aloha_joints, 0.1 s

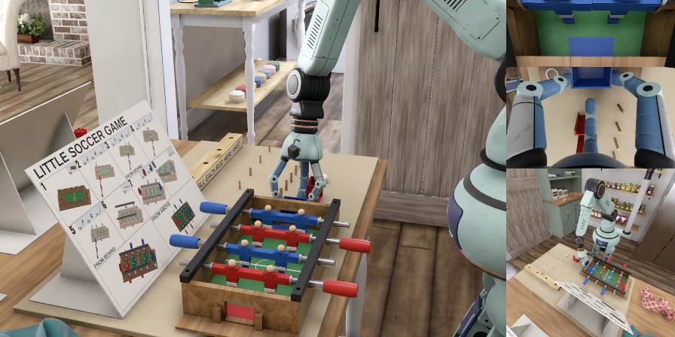R joints 12 40 116 40 27 -17, 425 -28 67, 3 27 -96, 85 -51 -12, 52, tips 0 -38 146, 33 21 147, -21 12 144. Torso joints 315. Base. Camera 190 1185 661, 25 -89 -39, -97 -26 -2
[0.217, 0.698, 2.033, 0.697, 0.463, -0.305, 0.36, 0.000, -0.038, 0.146, 0.033, 0.021, 0.147, -0.021, 0.012, 0.144, 0.315, 0.000, 0.000, 0.000]

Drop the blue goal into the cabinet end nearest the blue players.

[0.217, 0.699, 2.033, 0.698, 0.461, -0.308, 0.38, 0.000, -0.040, 0.146, 0.035, 0.021, 0.147, -0.023, 0.014, 0.144, 0.315, 0.000, 0.000, 0.000]
